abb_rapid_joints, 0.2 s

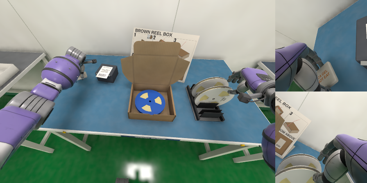R joints 20 32 15 135 20 -77 21, 471 -339 233, 41 -8 -91, 89 -17 42, 32, tips 15 23 124, 21 70 125, 4 70 125, -13 71 121. L joints 66 32 -28 59 7 -72 38, 625 434 79, -11 22 -97, -83 -56 -4, 51, tips 15 -11 124, 21 -76 125, 4 -77 125, -12 -70 121. Torso joints 472. Base. Camera 142 8 555, 62 7 -78, 11 -99 0
T_ROB_R: MoveAbsJ [20.5,32.5,15.4,134.9,20.0,-76.5,20.9], vmax, fine, tool0;
T_ROB_R: g_MoveTo 32.1;
T_ROB_R: Set_thumb [15.0,23.0,124.3];
T_ROB_R: Set_index [20.9,70.3,125.4];
T_ROB_R: Set_middle [3.9,70.0,125.3];
T_ROB_R: Set_ring [-12.7,70.7,121.5];
T_ROB_L: MoveAbsJ [66.2,32.0,-28.3,59.0,7.1,-71.7,38.2], vmax, fine, tool0;
T_ROB_L: g_MoveTo 50.6;
T_ROB_L: Set_thumb [14.8,-10.8,124.2];
T_ROB_L: Set_index [20.7,-76.1,125.4];
T_ROB_L: Set_middle [3.6,-76.7,125.0];
T_ROB_L: Set_ring [-12.5,-69.8,120.9];
Set_torso [472.1];
Set_base [0.0,0.0,0.0];

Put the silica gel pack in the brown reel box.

T_ROB_R: MoveAbsJ [20.4,32.4,15.4,134.8,19.9,-76.5,20.9], vmax, fine, tool0;
T_ROB_R: g_MoveTo 32.2;
T_ROB_R: Set_thumb [15.1,22.9,124.3];
T_ROB_R: Set_index [20.9,70.9,125.4];
T_ROB_R: Set_middle [3.9,69.9,125.3];
T_ROB_R: Set_ring [-12.7,70.6,121.5];
T_ROB_L: MoveAbsJ [66.7,32.4,-28.0,60.4,7.6,-73.6,37.4], vmax, fine, tool0;
T_ROB_L: g_MoveTo 36.1;
T_ROB_L: Set_thumb [15.2,-23.7,123.3];
T_ROB_L: Set_index [20.5,-68.7,124.4];
T_ROB_L: Set_middle [3.7,-72.8,124.1];
T_ROB_L: Set_ring [-12.5,-69.6,120.8];
Set_base [-0.2,-0.2,0.0];
